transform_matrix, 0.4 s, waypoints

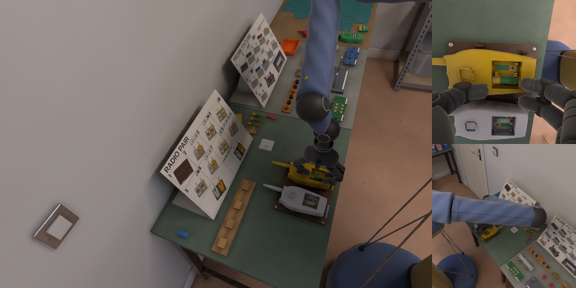R 436 -204 64, -2 1 -100, -98 20 2, 47, tips 0 -36 159, 15 34 160, -15 34 160. Base. Camera 541 371 979, 26 -57 -78, -96 -24 -15
matrix: -0.199 -0.980 -0.022 0.436 -0.980 0.199 0.009 -0.204 -0.005 0.024 -1.000 0.064; gripper: 0.047; thumb: 0.000 -0.036 0.159; index: 0.015 0.034 0.160; middle: -0.015 0.034 0.160
base: 0.000 0.000 0.000

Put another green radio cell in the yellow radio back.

matrix: -0.559 -0.829 -0.018 0.480 -0.829 0.559 0.010 -0.261 0.002 0.021 -1.000 0.094; gripper: 0.048; index: 0.015 0.034 0.161
